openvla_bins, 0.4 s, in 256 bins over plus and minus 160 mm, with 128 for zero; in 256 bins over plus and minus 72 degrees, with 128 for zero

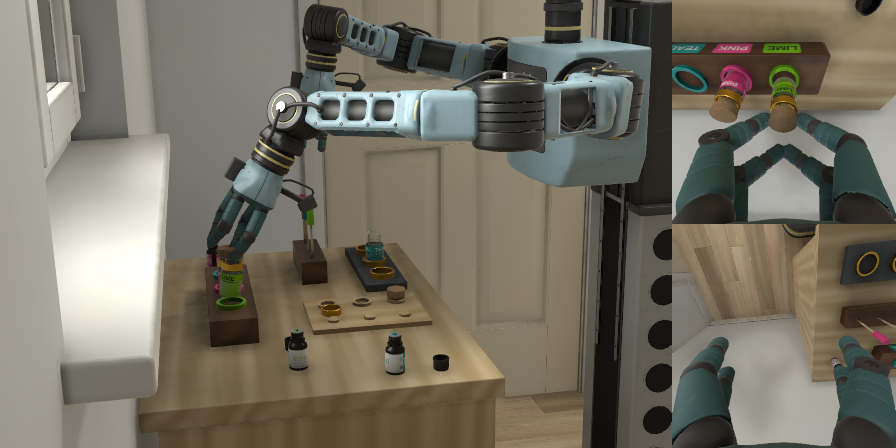R -49 -168 1838, -14 96 25, 7 26 -96, 112, tips 19 -66 131, 19 66 131, -19 66 131, -19 -66 131. L -164 31 1378, -49 86 16, 15 26 -95, 22, tips 19 18 130, 19 -20 131, -19 -5 126, -19 5 126. Base. Camera 522, -3 -96 -26

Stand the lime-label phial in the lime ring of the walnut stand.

128 128 128 128 128 128 255 128 128 128 128 128 128 128 128 128 128 128 128 128 127 129 128 128 128 16 128 128 128 128 128 128 128 128 128 128 128 128 128 128 128
